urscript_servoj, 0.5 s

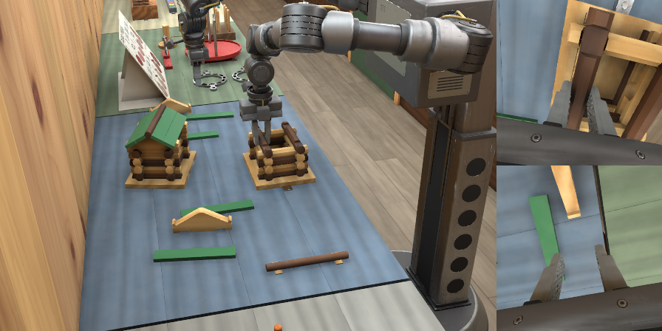R joints 102 37 -127 55 -70 24 -71, 622 -486 117, 1 0 -100, 1 -100 0, 40. L joints 102 -2 -113 90 -67 12 -87, 499 4 104, 0 1 -100, -100 -1 0, 21. Torso joints 740. Base. Camera 789 1429 838, -15 -86 -49, -98 19 -4
servoj([1.7824, 0.6509, -2.2088, 0.9628, -1.2301, 0.4174, -1.2440]) # right
rq_move(163) # right
servoj([1.7855, -0.0370, -1.9773, 1.5703, -1.1612, 0.2179, -1.5249]) # left
rq_move(207) # left
set_torso([0.740])
set_base([0.000, 0.000, 0.0000])

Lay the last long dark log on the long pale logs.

servoj([1.7821, 0.6503, -2.2090, 0.9619, -1.2301, 0.4179, -1.2444]) # right
servoj([1.7823, -0.0365, -1.9784, 1.5713, -1.1581, 0.2131, -1.5241]) # left
rq_move(163) # left
set_base([0.000, 0.000, 0.0001])
